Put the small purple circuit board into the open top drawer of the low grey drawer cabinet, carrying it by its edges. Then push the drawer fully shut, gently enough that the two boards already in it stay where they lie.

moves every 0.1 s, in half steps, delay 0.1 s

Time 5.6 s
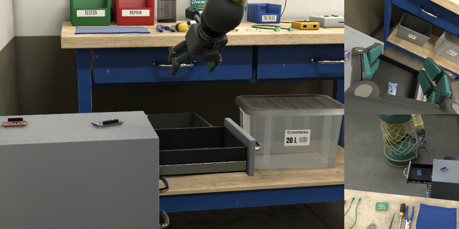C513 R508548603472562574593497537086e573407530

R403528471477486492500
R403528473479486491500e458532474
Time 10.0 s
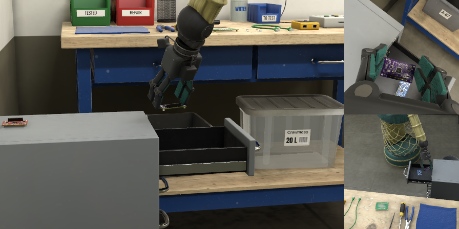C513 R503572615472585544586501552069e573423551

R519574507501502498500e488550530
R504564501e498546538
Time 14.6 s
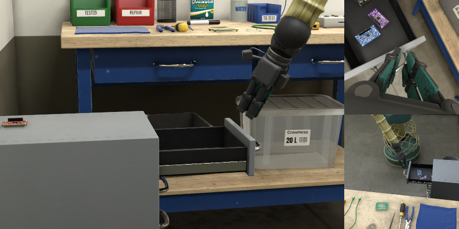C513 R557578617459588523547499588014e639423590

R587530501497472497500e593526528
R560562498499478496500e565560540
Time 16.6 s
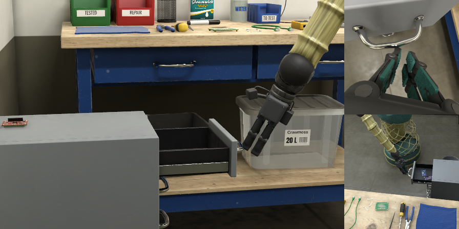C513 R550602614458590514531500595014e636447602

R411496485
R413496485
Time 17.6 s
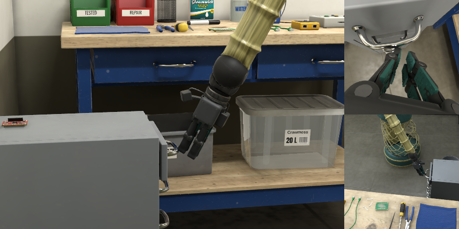C513 R511602607458590514531500595014e594446585

R472496495
R476496496
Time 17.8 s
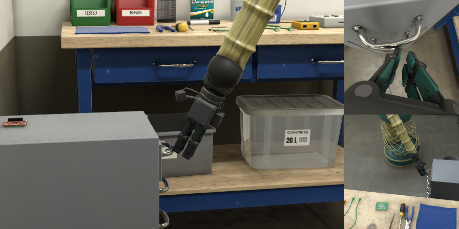C513 R508602606458590514531500595014e590446583

R489500497
hold
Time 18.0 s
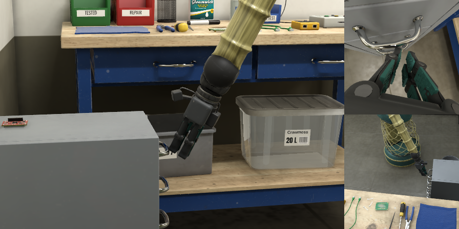C513 R507602606458590514531500595014e589446582

hold
R506494500
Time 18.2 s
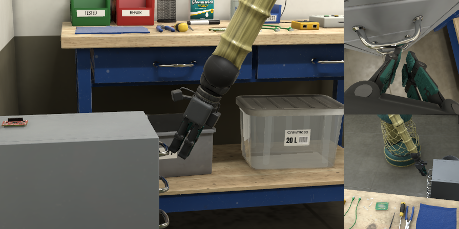C513 R507602606458590514531500595014e589446582

R519486503
R543474507
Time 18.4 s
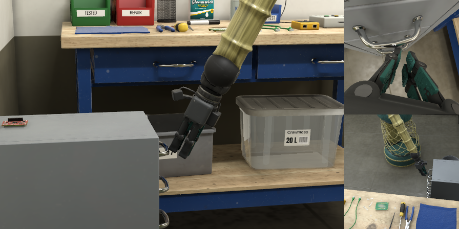C513 R508600606458589514531500595014e592445583

R565466509500500500540
R572462511500500500540
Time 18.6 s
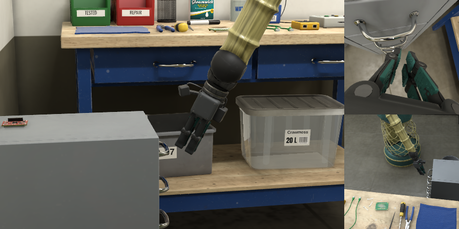C513 R515597607457589514531500595016e599441586

R570464512500500500540
R552474508499500498540
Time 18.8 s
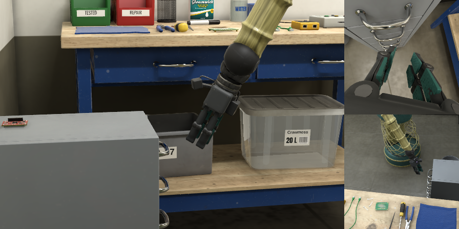C513 R523593609457589514531500595055e608438589

R532484503499500498540
R513492501500500500526
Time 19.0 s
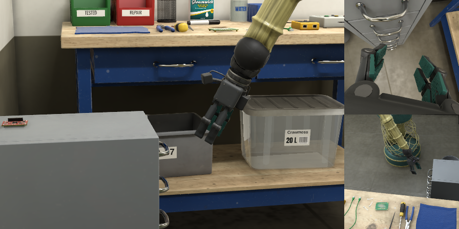C513 R526591609458589514531500595093e610435589

hold
hold
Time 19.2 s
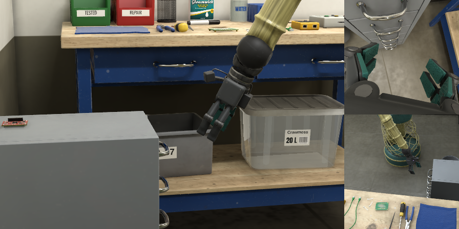C513 R527590610457589514531500595096e612435589

hold
hold
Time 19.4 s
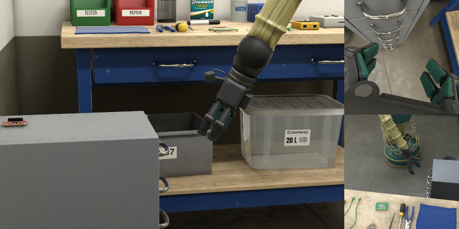C513 R527590610457589514531500595096e612435589

hold
R500500500
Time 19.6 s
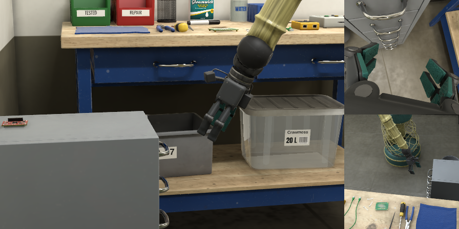C513 R527590610457589514531500595096e612435589

hold
hold
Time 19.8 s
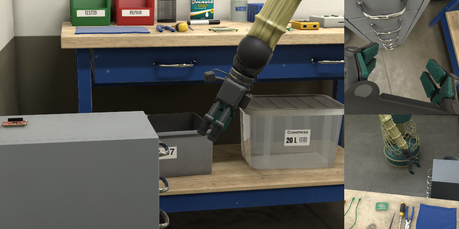C513 R527590610457589514531500595096e611435589

hold
hold
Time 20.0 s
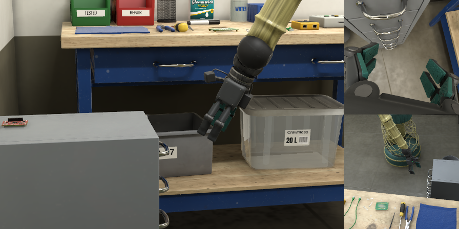C513 R527590610457589514531500595096e611435589

hold
hold
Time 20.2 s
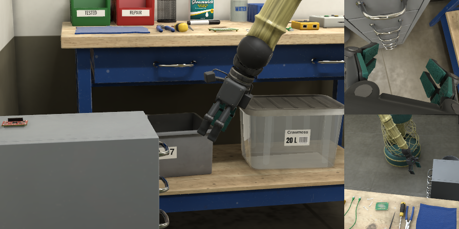C513 R527590610457589514531500595096e611435589

hold
hold
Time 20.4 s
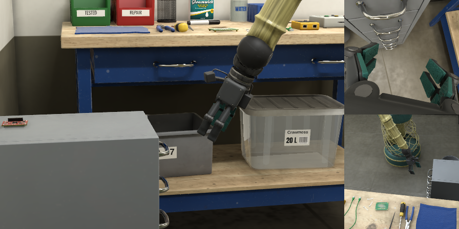C513 R527590610457589514531500595096e611435589

hold
hold
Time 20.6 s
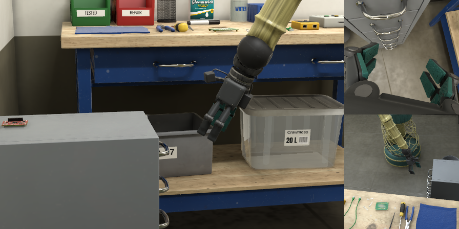C513 R527590610457589514531500595096e611435589

hold
hold
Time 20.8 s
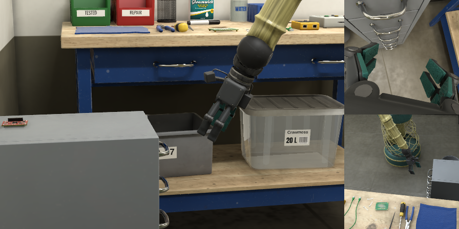C513 R527590610457589514531500595096e611435589

hold
hold
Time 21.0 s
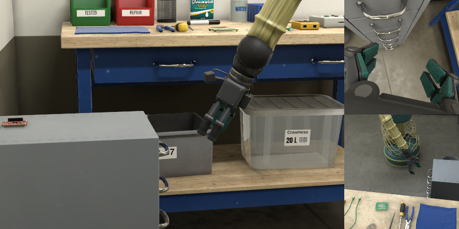C513 R527590610457589514531500595096e611435589

done
